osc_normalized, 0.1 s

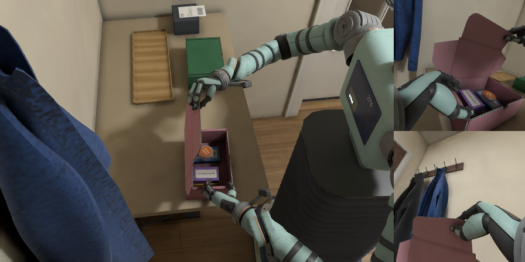R 505 -61 1102, 36 88 -33, 66 1 75, 0, tips 17 37 102, 18 46 106, 2 40 104. L 444 100 939, 2 -87 -50, -99 5 -13, 45, tips 13 -11 105, 18 -69 106, 3 -69 106. Base. Camera 514 599 1881, -1 -59 -80, -100 2 -1

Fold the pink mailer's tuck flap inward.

[-0.022, 0.000, -0.024, 0.002, -0.098, 0.001, 1.00, 0.000, 0.000, 0.000, 0.000, -0.009, -0.006, 0.000, 0.000, 0.000, 0.000, 0.000, 0.000, 0.000, 0.000, 0.000, -0.16, 0.000, 0.000, 0.000, 0.000, 0.000, 0.000, 0.006, 0.008, -0.001, 0.000, 0.000, 0.000]
